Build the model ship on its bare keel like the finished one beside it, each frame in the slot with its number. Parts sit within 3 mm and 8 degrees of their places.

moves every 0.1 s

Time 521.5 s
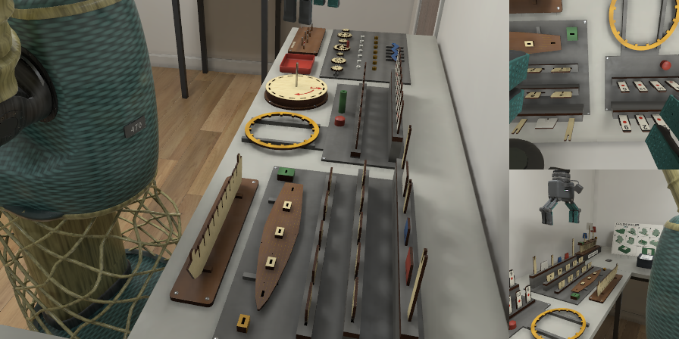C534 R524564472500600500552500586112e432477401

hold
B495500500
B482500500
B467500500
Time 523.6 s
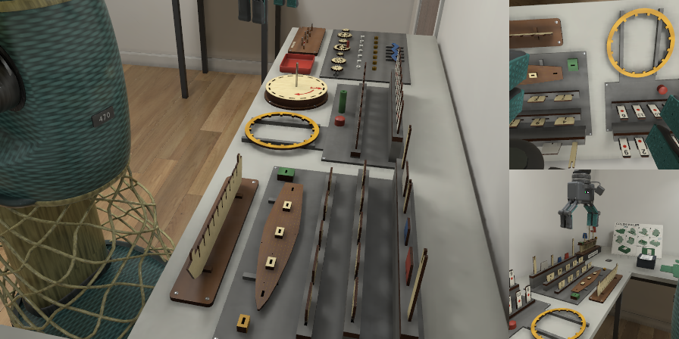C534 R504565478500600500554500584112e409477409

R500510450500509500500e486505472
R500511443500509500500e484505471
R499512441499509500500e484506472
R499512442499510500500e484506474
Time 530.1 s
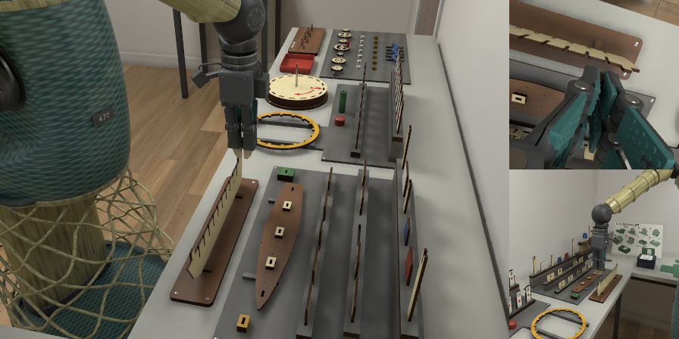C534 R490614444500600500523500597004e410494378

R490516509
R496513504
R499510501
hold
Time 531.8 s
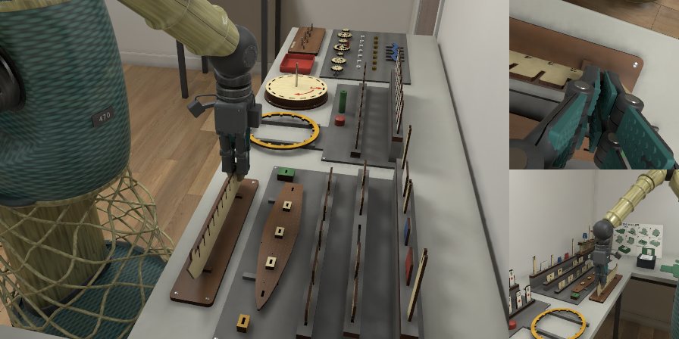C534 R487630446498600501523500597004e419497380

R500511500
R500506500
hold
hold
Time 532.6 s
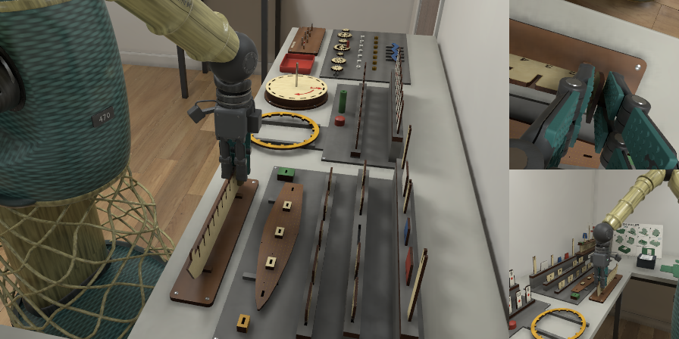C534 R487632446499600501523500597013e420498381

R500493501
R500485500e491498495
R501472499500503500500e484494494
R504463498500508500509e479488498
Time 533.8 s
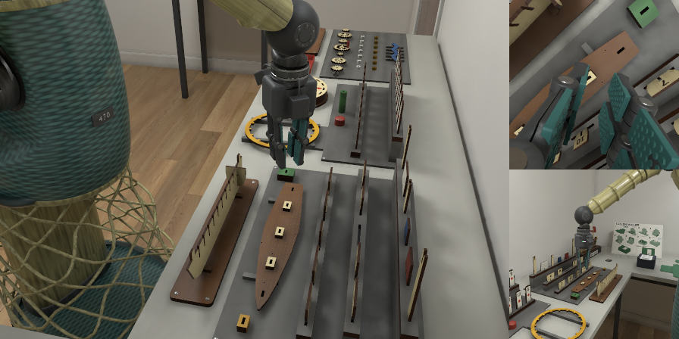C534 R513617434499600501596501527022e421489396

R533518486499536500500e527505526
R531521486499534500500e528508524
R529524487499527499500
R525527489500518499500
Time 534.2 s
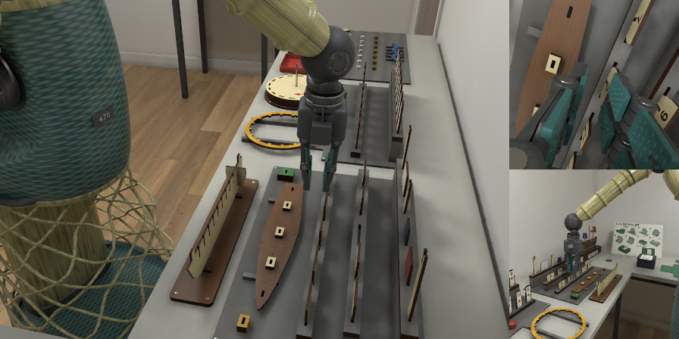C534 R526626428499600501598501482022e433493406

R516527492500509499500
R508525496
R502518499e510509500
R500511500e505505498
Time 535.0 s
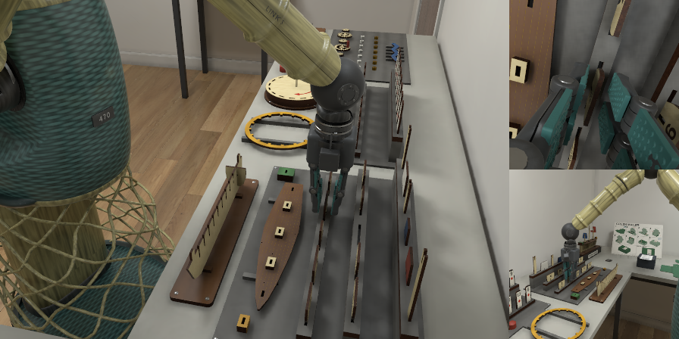C534 R530636427499600501597501477022e441499407

R499500500500500500478
hold
hold
hold
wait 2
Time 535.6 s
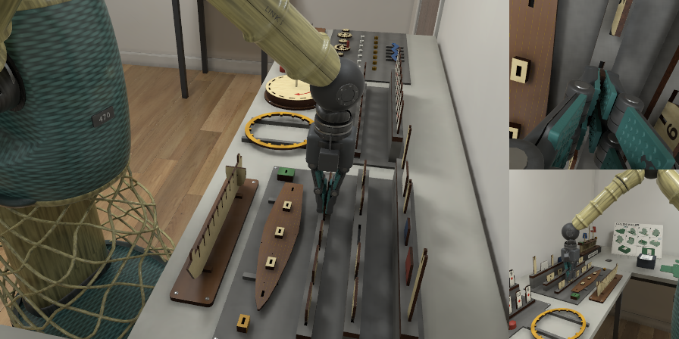C534 R530637427499600501597501477004e441499407

R500494500
R500486500
R500475500
R499467501500498500500e484488497
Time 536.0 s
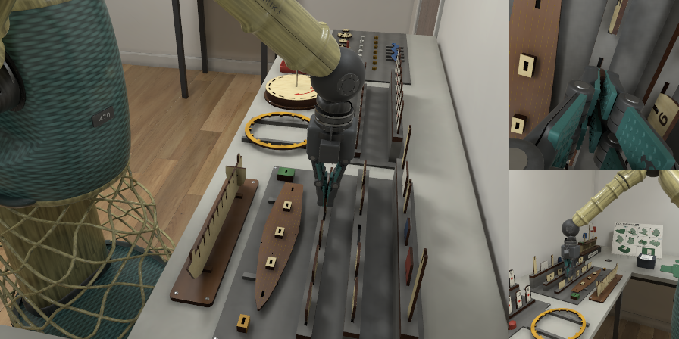C534 R530631427500600501597501477004e438496407

R493462503500485500500e478488487
R486462504500471500500e473490477
R477469506500464500500e471493472
R470478508500462501500e472495471
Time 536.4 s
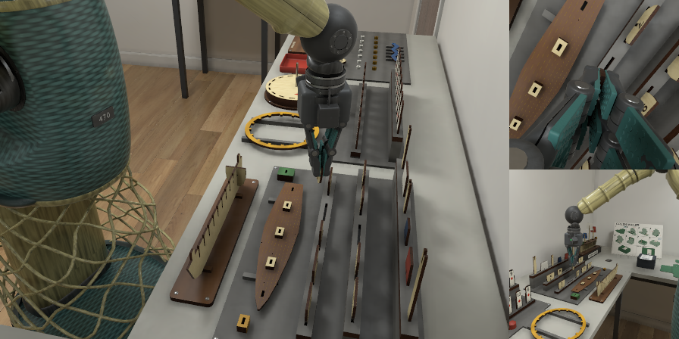C534 R524615428500600500599500514004e427492399

R466486510500461501500e474498471
R465492511500462501500e476501471
R463497511500462501500e478504472
R463500511500462501500e480506472
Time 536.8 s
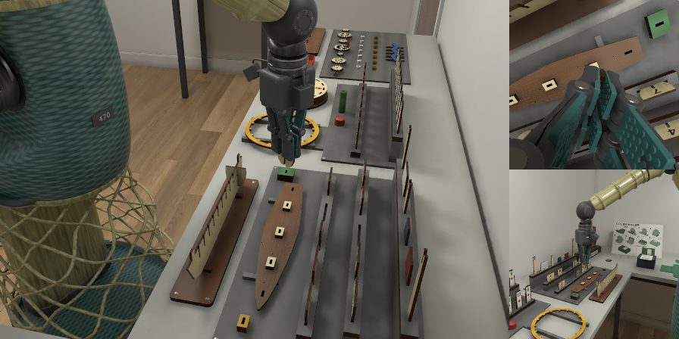C534 R508611433500600500575500566004e416491387

R464503511501462500500e482509472
R465506511501464500500e485510474
R467509510500472501500e488508480
R470510510500480501500e491506487
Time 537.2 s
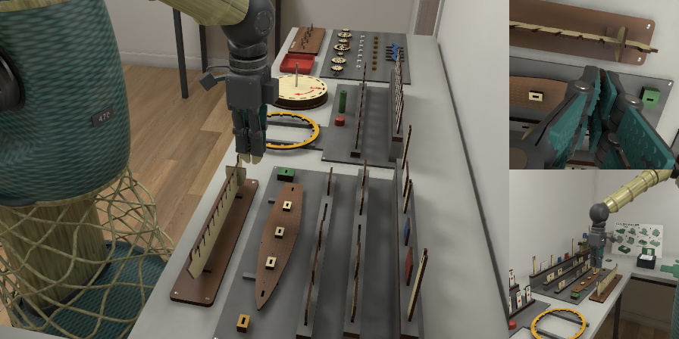C534 R493613437500600501532499595004e409495376

R476512508500490501500e495503493
R484512505
R493511502
R498509501500500500500
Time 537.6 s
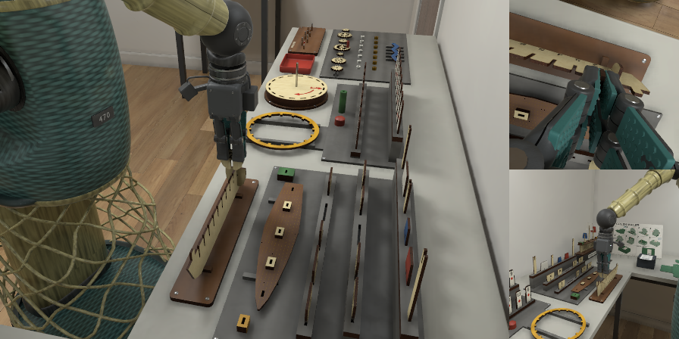C534 R485618440500600501523500597004e408495375

R500505500
R500502500
hold
hold
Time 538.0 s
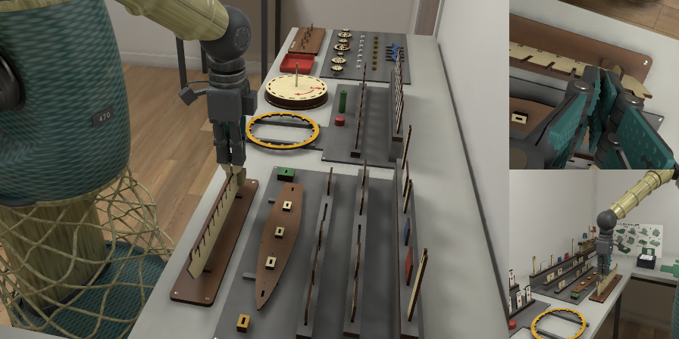C534 R485619440500600501523500597004e408495375

R500504501
R500509501
R501513501
R501513500
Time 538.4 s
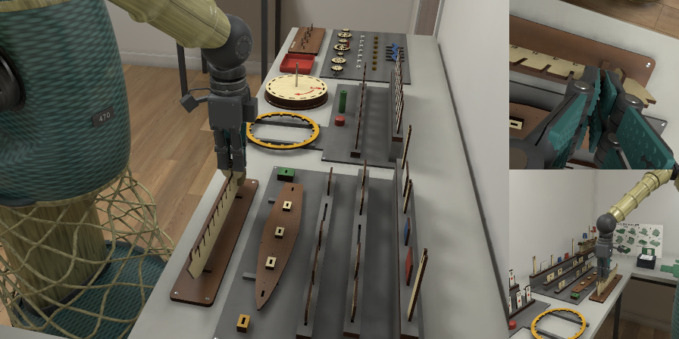C534 R485624440499600501523500597004e411496376

R500511500e507506498
R499510500e506506497
R500512500e507504500
R500513500
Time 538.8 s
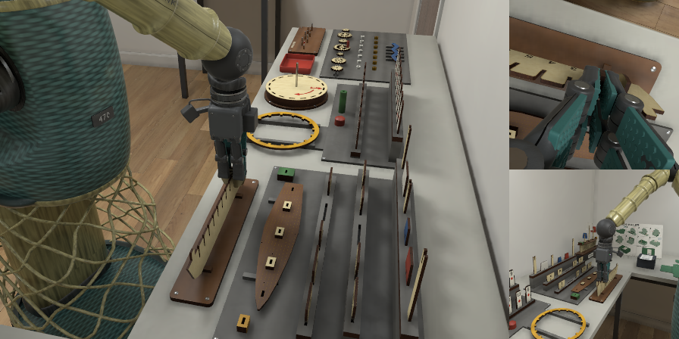C534 R485628440500600501523499597004e414498375

R500512500
R500508500
R500504500
hold
hold
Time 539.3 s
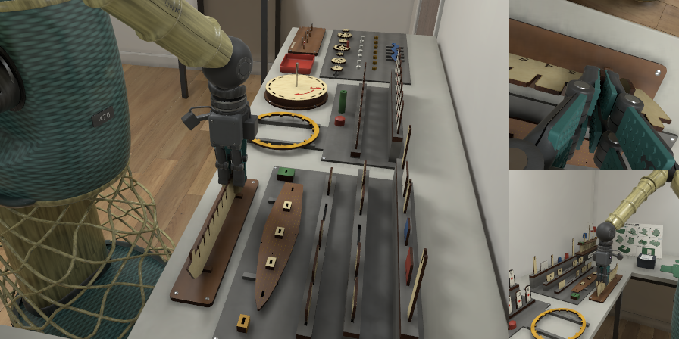C534 R485632440500600501523499597004e416499376

R500500500500500501510
R500500500500500501507
hold
R500498501
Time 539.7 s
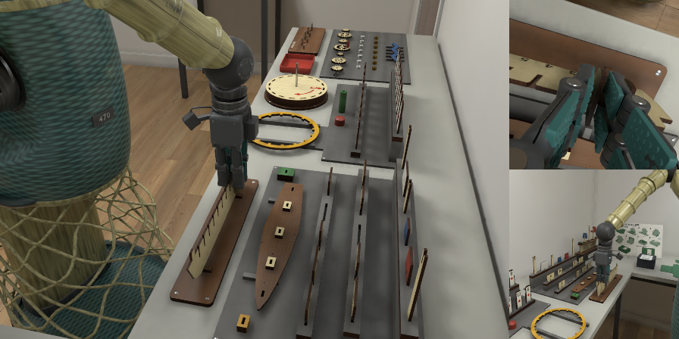C534 R485632440499600501523500597013e416499376

R500493501
R500486500
R500477499
R502471496500501500509e482494494
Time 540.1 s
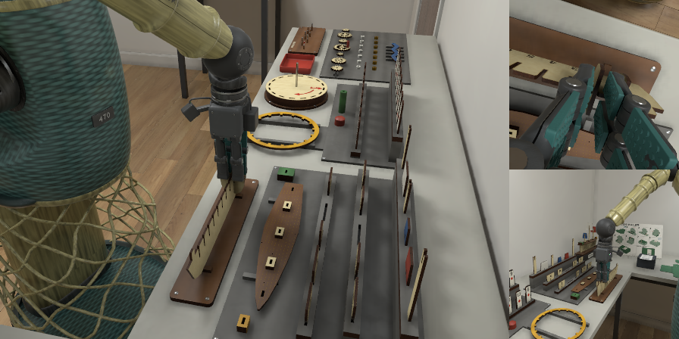C534 R485627440499600501523500597013e412497376

R506473485500509500500e480495492
R513478471500519500500e480495494
R518484460500528500500e484495497
R521490452500534500500e488495499
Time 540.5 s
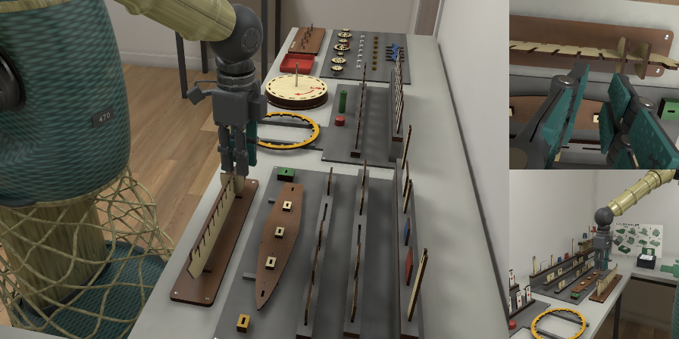C534 R490616428499600501547499588022e404495373

R522496448499536500500e494496501
R522501448499536500500e500498502
R523504449499536500500e504499504
R523506449499536500500e508500505
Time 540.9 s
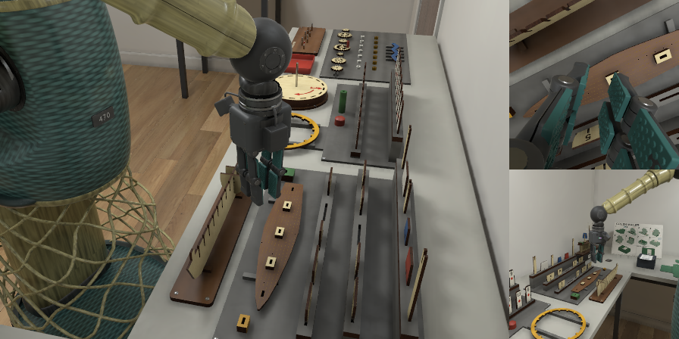C534 R500615406499600501586500550022e403494373

R522509448499537500500e512502505
R522511449499537500500e515504504
R521515450499535500500e519507503
R521519452499532499500e521510502
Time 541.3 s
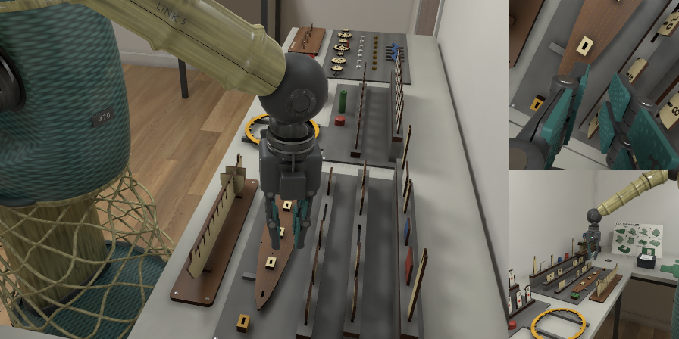C534 R509620383499600501600501498022e409497374

R518523459499521499500e521515497
R514526468499510500500e519518492
R509527481e516516493
R504525492e513512496
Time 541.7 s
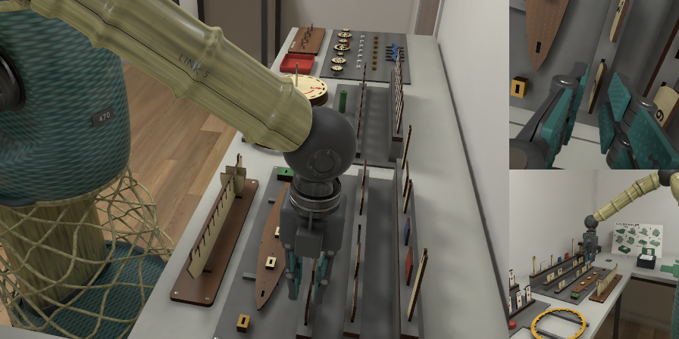C534 R516631369499600501597501477022e417504371

R501518499e508507499
R500511501e505504500
R500505501e502502500
hold
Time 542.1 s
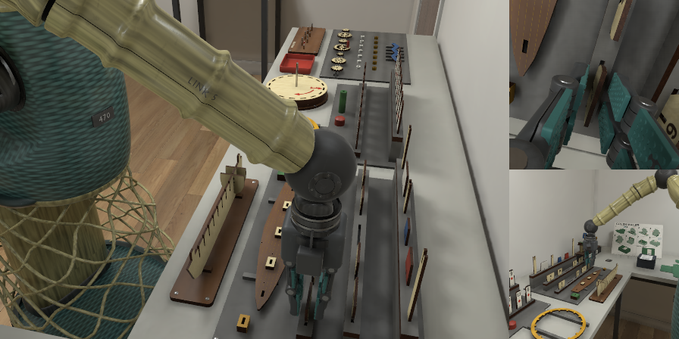C534 R516637368499600501597501477022e420506370

hold
R500500500
R500500500500500500478
hold
hold
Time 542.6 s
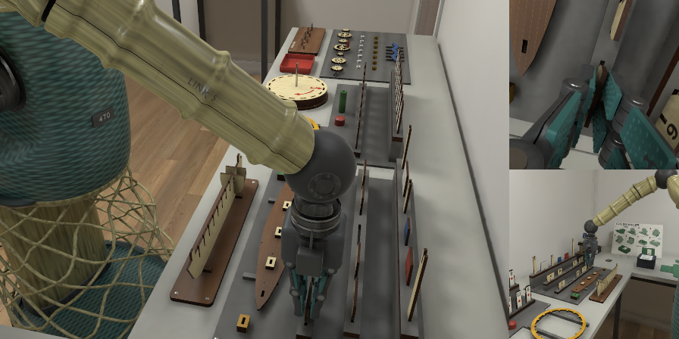C534 R516637368499600501597501477003e420506370

hold
hold
hold
R500494501
R500487501
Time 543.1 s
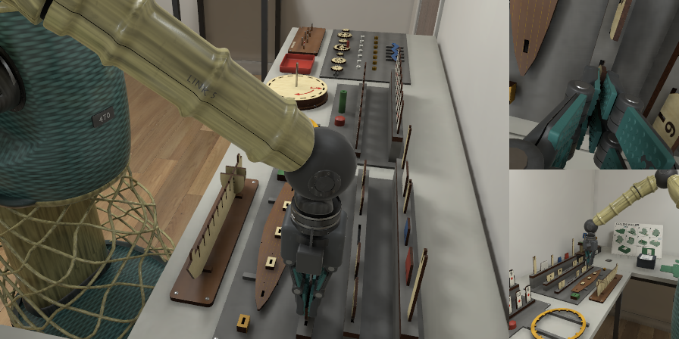C534 R516635368499600501597501477004e419506371

R500477500
R499470501500499500500e486489502
R496464509500491500500e481487500
R492461518500482500500e476485500
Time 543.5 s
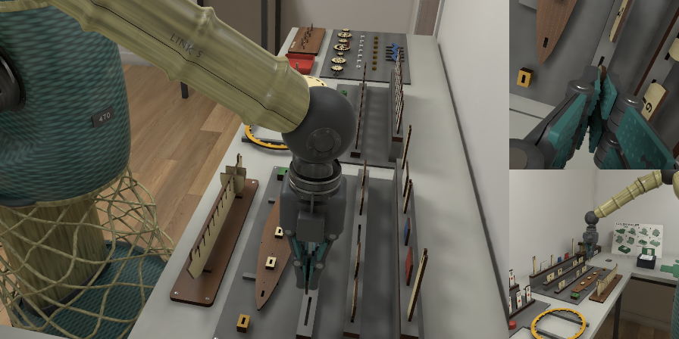C534 R515621371500600501599500487004e413501372

R485465530500473500500e474487498
R481473540500467500500e474490496
R478482545500464500500e478493495
R477488547500463501500e482496494
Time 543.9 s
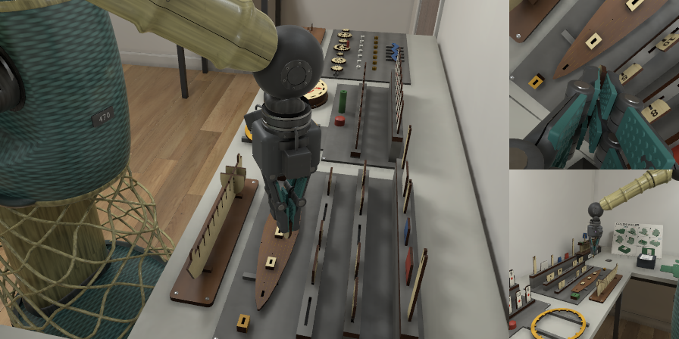C534 R506610388500600500593500536004e402496371

R477493549500463501500e486499494
R476496550501463501500e490501494
R476500550501463501500e493502494
R476502549501464500500e497504494
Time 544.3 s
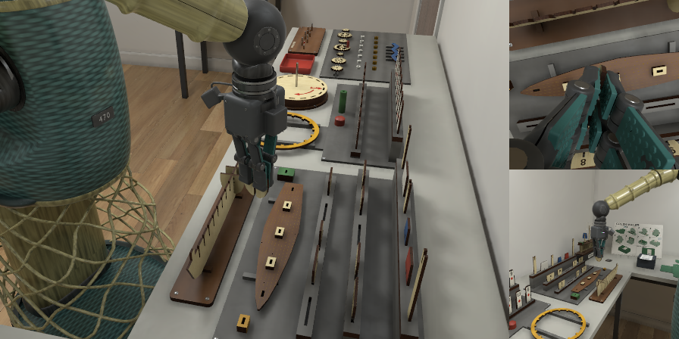C534 R496609410500600500560500580004e397495369

R477506548501465500500e501505494
R478508546501468501500e506505497
R481512541501479501500e510502503
R484514534501490501500e511499507
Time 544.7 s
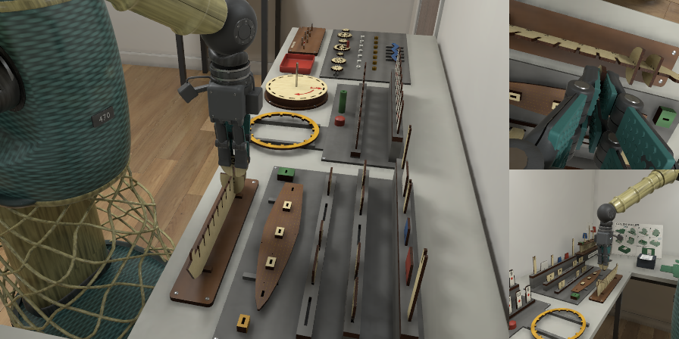C534 R487613428500600500524500597004e399496369

R489515524e511499507
R494515514e510501504
R497513506
R500509501
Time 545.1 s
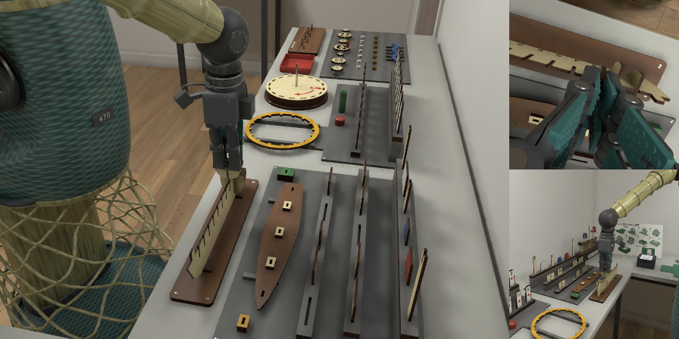C534 R484619434499600501523499597004e404496371

R500504500
hold
hold
R500505500
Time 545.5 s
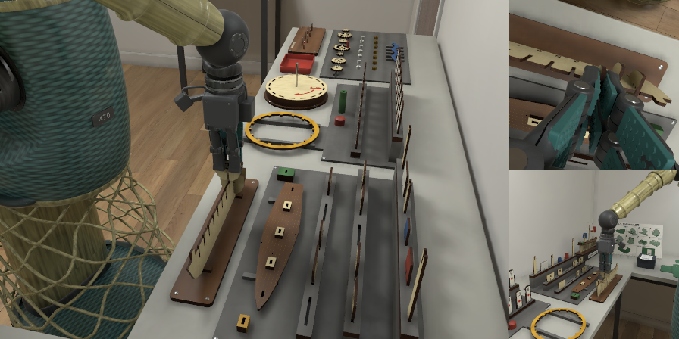C534 R484619434499600501523499597004e404496371

R500510500
R501513501
R500513501
R500512500e507504500
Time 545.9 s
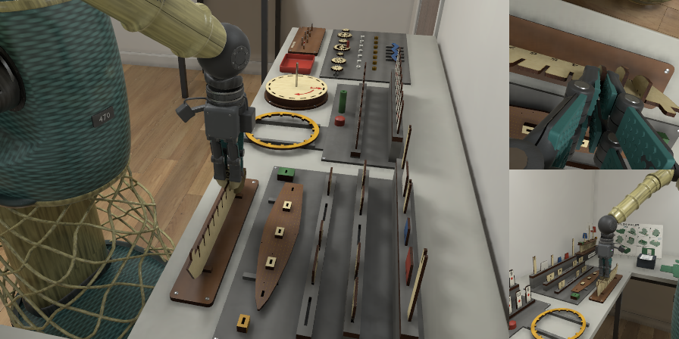C534 R484625434499600501523499597004e407497372

R500510500e506504499
R500511500e507504500
R500513500e508504501
R500512500e507503501
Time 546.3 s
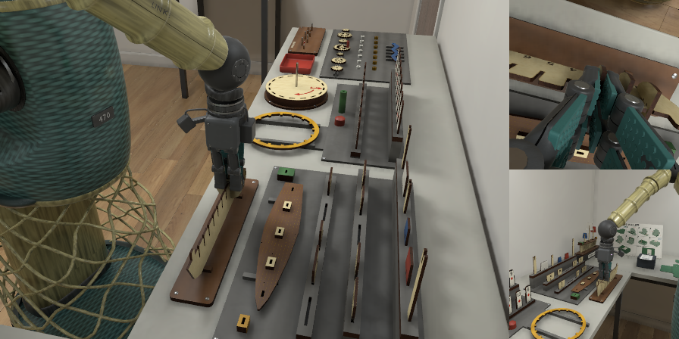C534 R484630434499600501523499597004e410499372

R500508500e505502501
Re503501501
R500501500
hold
hold
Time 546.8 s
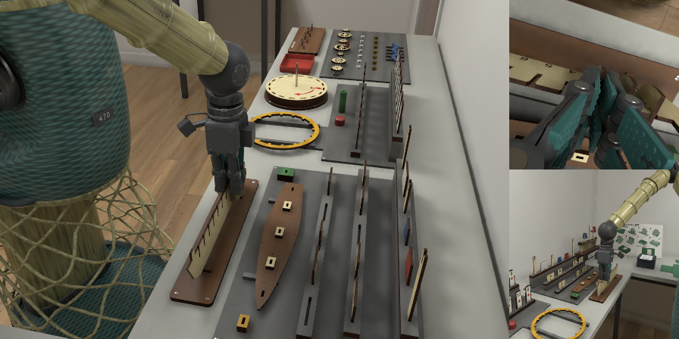C534 R484632434499600501523499597004e412499372

R500500500500500500510
R500500500499500500507
hold
R500498501
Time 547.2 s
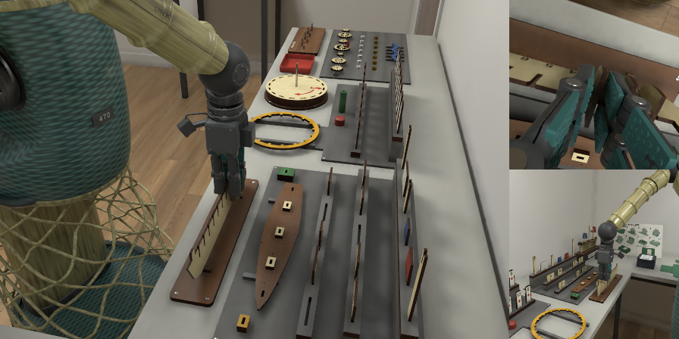C534 R484632434499600500523500597013e412499373

R500493501
R501485500
R505473501500505500500e486494499
R511465502501512500509e486490504
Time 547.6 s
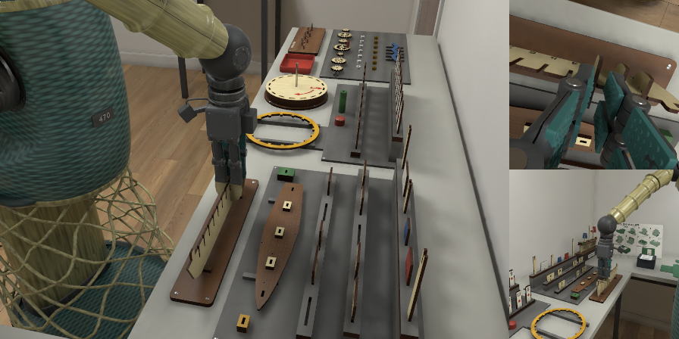C534 R485625434499600500526500597013e408497373

R524465503500522500500e497485517
R537470506500532500500e511483529
R547480508500536500500e522486536
R551488507500537500500e529491539
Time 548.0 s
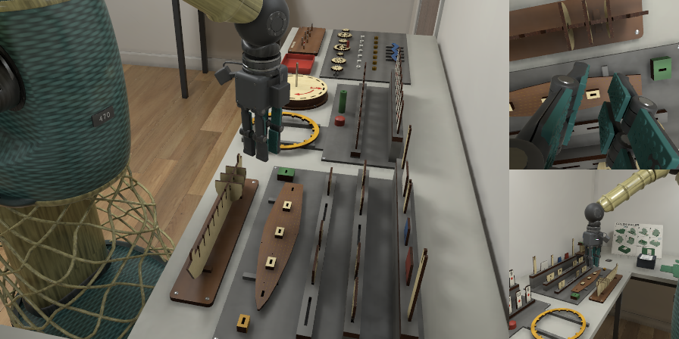C534 R503612436499600501569500572022e412491384

R552495507500537500500e533496540
R552499507500537499500e535499541
R553503507499537499500e537503541
R552507508500537499500e539507540
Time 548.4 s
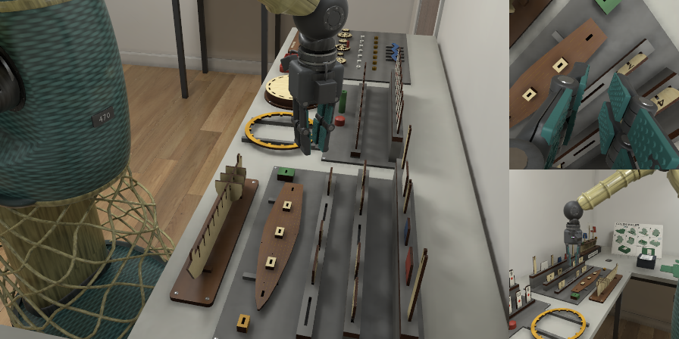C534 R525611439499600500597501524022e427490401

R552513507500538499500e539512540
R550517506500535499500e539517538
R544522506500525499500e537521528
R535526505499513499500e533524517
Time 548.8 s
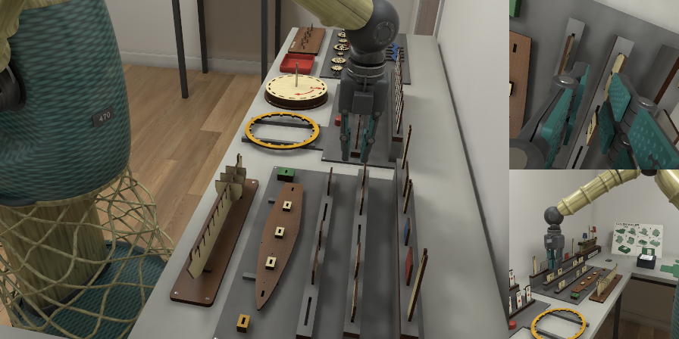C534 R546619442499600501598501479022e444498417

R522529502499505499500e524521509
R509527501
R502519500500500499500
R500512500
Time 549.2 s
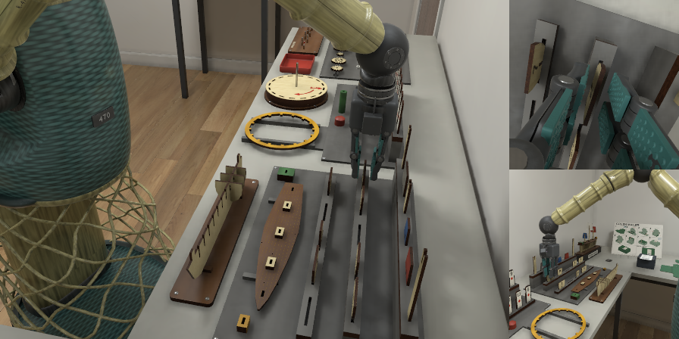C534 R550629443500600500597500477022e452505419

R500506499
hold
R499500500
hold
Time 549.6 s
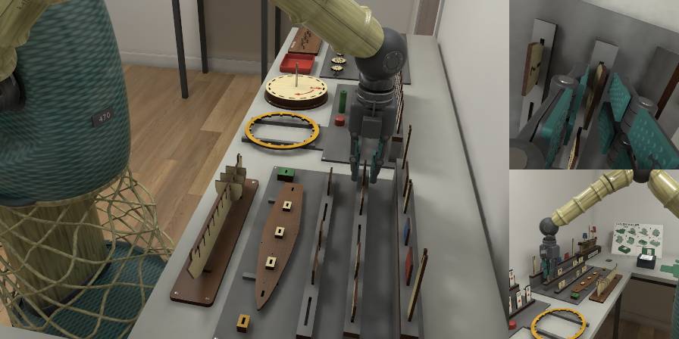C534 R550630443500600500597500477022e452505419

R500500500
hold
R500500500500500500478
hold
hold
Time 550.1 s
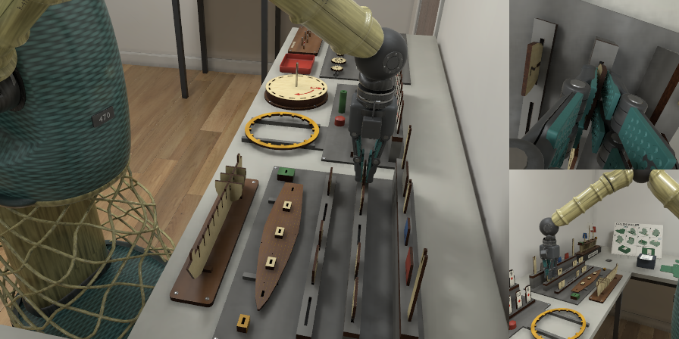C534 R550630443500600500597500477003e452505419

hold
hold
hold
R500494500
R500487500
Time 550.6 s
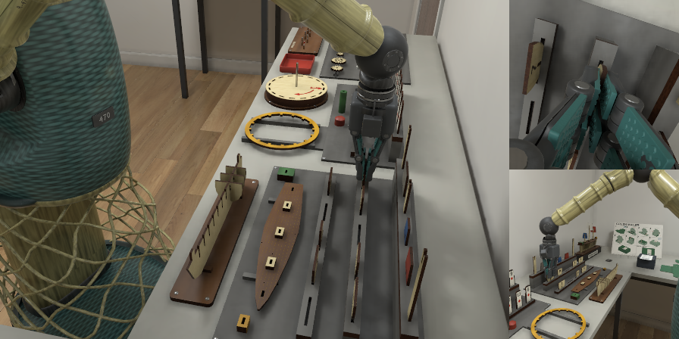C534 R550629442500600500597500477004e452505419

R500477500
R498470500500498500500e488488496
R491464498500491500500e481485489
R482462496500483500500e475483482
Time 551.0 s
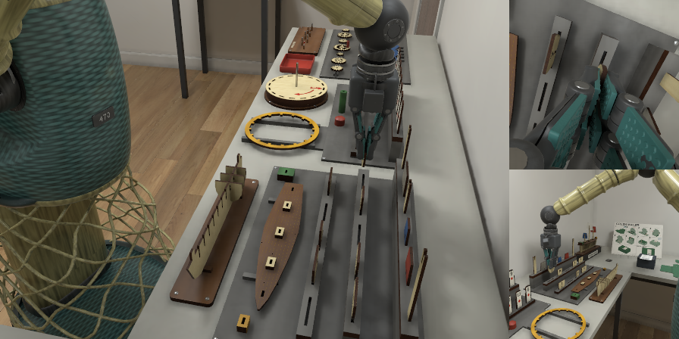C534 R549617442500600500599500483004e446500418

R469468493500474500500e468482472
R458477491500466501500e464484463
R452486489500463501500e463488459
R450492488500463501500e463492458
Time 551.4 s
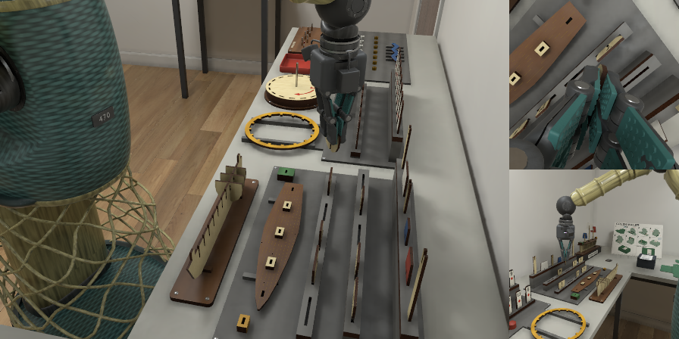C534 R532606438501600500596499529004e431492403

R449497488500464501500e463497457
R449501489500463501500e464502457
R449506489500463501500e466506457
R449508489500464502500e467509458
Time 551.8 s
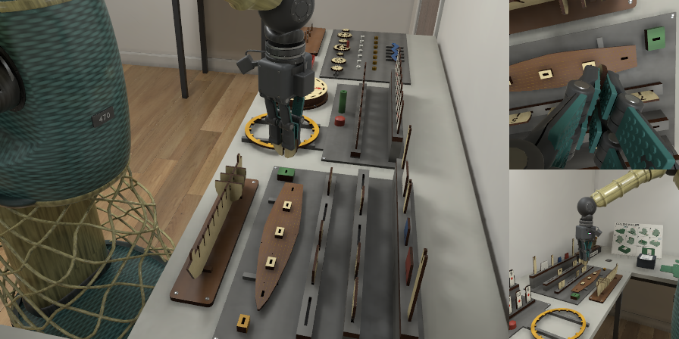C534 R507607433501600500560499580004e414492385

R450510489500465502500e468511460
R453513489500467501500e470513463
R458515491500478501500e475510472
R466516493500490501500
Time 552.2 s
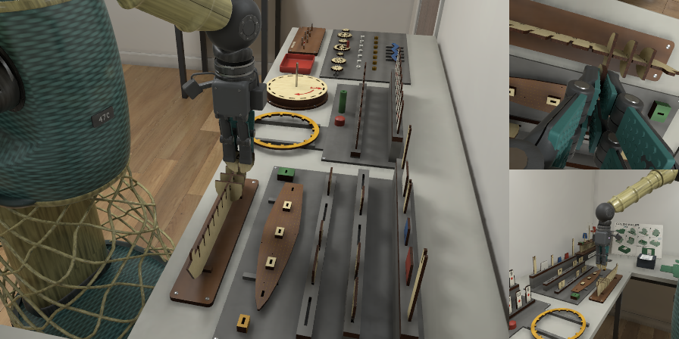C534 R488612428500600501525499597004e401497369

R477517496500496501500
R487516497
R495513499
R499509500
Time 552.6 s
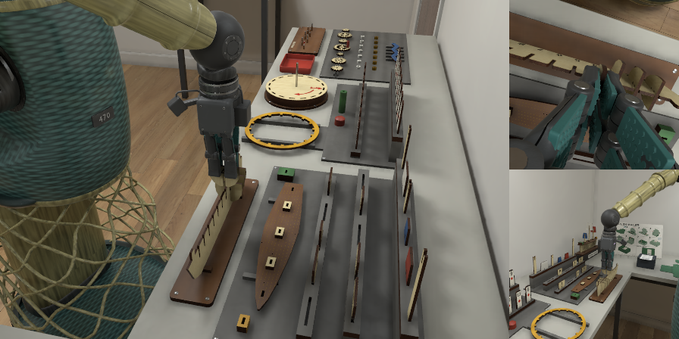C534 R483618427500600501522499597004e399498367

hold
R500501500
hold
hold
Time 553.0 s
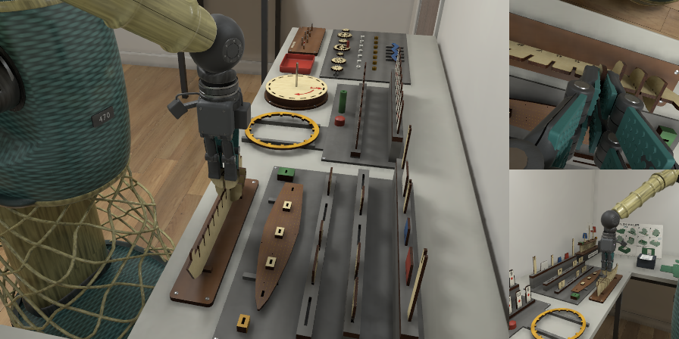C534 R482619427500600501523499597004e399498367

R500505501
R500510501e507504499
R500513501e509505499
R500514500e508504500
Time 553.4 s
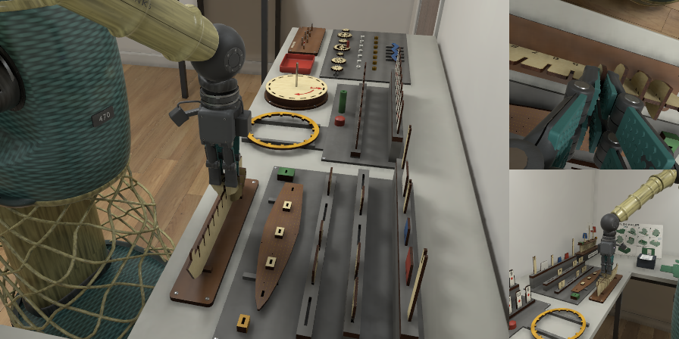C534 R483624427499600501523499597004e402499367

R500512500e507504501
R500509501e506503501
R500511501e507503501
R500513500e509504501
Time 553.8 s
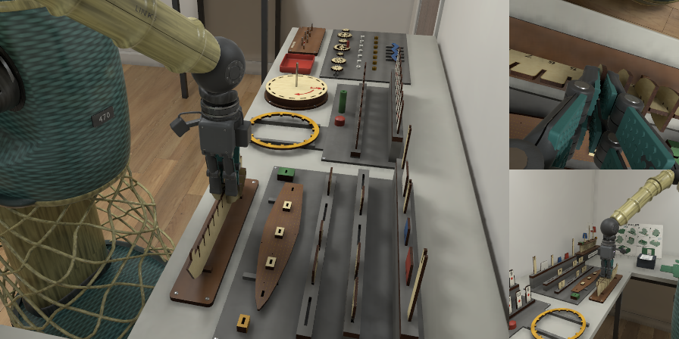C534 R482629427499600501522499597004e405500367

R500512500e508504501
R500508500e506503501
R501504500
hold
hold
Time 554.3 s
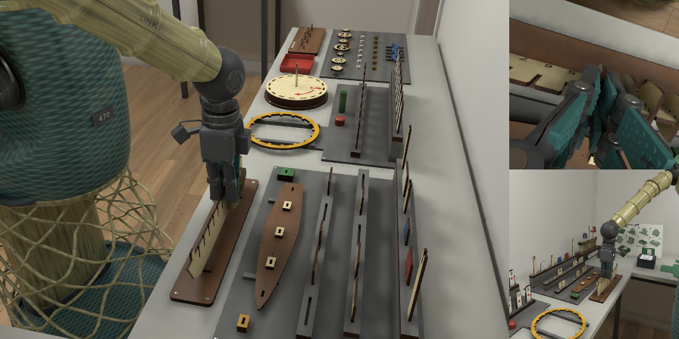C534 R482631427499600501523499597004e407501367

R500500500500500500510
R501500500500500500507
hold
R500498501
